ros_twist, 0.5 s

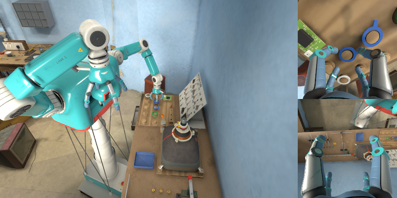R 365 -245 1418, 0 0 -100, 48 88 1, 126, tips 0 -73 123, 72 0 123, 0 72 123, -72 0 123. L 231 543 777, -2 0 -100, 43 -90 0, 64, tips 0 39 123, 38 0 123, 0 -38 123, -38 0 123. Base. Camera 706 -630 1806, -33 70 -63, 91 42 -1

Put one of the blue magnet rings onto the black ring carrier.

right_twist: {linear: {x: 0.000, y: 0.000, z: 0.000}, angular: {x: 0.00, y: 0.00, z: 0.00}}
right_gripper: {position: 0.126}
right_thumb: {thumb_x: 0.000, thumb_y: 0.000, thumb_z: 0.000}
right_index: {index_x: 0.000, index_y: 0.000, index_z: 0.000}
right_middle: {middle_x: 0.000, middle_y: 0.000, middle_z: 0.000}
right_ring: {ring_x: 0.000, ring_y: 0.000, ring_z: 0.000}
left_twist: {linear: {x: -0.002, y: 0.001, z: -0.035}, angular: {x: 0.00, y: 0.00, z: 0.02}}
left_gripper: {position: 0.064}
left_thumb: {thumb_x: 0.000, thumb_y: 0.000, thumb_z: 0.000}
left_index: {index_x: 0.000, index_y: 0.000, index_z: 0.000}
left_middle: {middle_x: 0.000, middle_y: 0.000, middle_z: 0.000}
left_ring: {ring_x: 0.000, ring_y: 0.000, ring_z: 0.000}
cmd_vel: {linear: {x: 0.000, y: 0.000}, angular: {z: 0.000}}
